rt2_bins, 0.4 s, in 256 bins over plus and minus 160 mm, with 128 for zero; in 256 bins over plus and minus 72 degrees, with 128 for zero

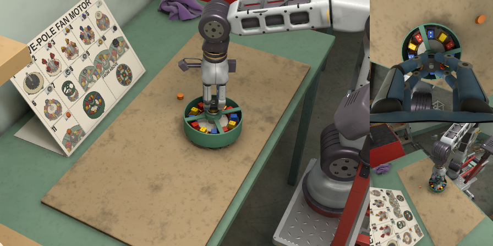R 660 110 122, 0 0 -100, 49 -87 0, 12, tips 19 -14 146, 18 14 145, -18 14 145, -18 -14 146. Base. Camera 240 1013 1005, 35 -63 -70, -88 -48 -1

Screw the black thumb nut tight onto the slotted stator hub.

0 128 128 129 128 128 41 255 128 128 128 128 128 128 128 128 128 128 128 128 128 128 128
